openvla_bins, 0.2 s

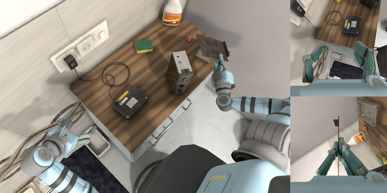R 348 -182 929, 6 -91 42, -58 31 75, 1. L -242 106 737, 17 -28 95, 87 49 -2, 92. Camera 952, 4 -39 -92

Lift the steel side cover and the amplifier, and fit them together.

110 112 103 128 100 139 1 129 129 131 133 127 143 255
